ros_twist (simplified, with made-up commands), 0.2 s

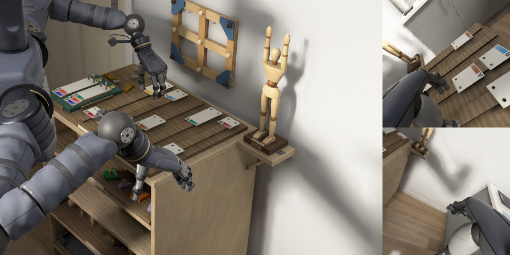R 341 -359 257, 0 0 -100, 94 34 0, 96, tips 15 -12 123, 21 106 124, 4 106 125, -13 107 122, -28 104 102. L 453 381 94, -1 0 -100, -48 88 0, 59, tips 15 -10 124, 24 -84 125, 6 -84 126, -10 -40 66, -22 -39 59. Base. Camera 126 -1453 1109, 21 82 -53, 97 -23 4

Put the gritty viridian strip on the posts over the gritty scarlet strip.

right_twist: {linear: {x: 0.000, y: 0.000, z: 0.000}, angular: {x: 0.00, y: 0.00, z: 0.00}}
right_gripper: {position: 0.096}
right_thumb: {thumb_x: 0.000, thumb_y: 0.000, thumb_z: 0.000}
right_index: {index_x: 0.000, index_y: 0.000, index_z: 0.000}
right_middle: {middle_x: 0.000, middle_y: 0.000, middle_z: 0.000}
right_ring: {ring_x: 0.000, ring_y: 0.000, ring_z: 0.000}
right_little: {little_x: 0.000, little_y: 0.000, little_z: 0.000}
left_twist: {linear: {x: 0.217, y: -0.108, z: -0.011}, angular: {x: 0.00, y: 0.00, z: 0.00}}
left_gripper: {position: 0.059}
left_thumb: {thumb_x: 0.000, thumb_y: 0.000, thumb_z: 0.000}
left_index: {index_x: 0.000, index_y: 0.000, index_z: 0.000}
left_middle: {middle_x: 0.000, middle_y: 0.000, middle_z: 0.000}
left_ring: {ring_x: 0.000, ring_y: 0.000, ring_z: 0.000}
left_little: {little_x: 0.000, little_y: 0.000, little_z: 0.000}
cmd_vel: {linear: {x: 0.000, y: 0.000}, angular: {z: 0.00}}
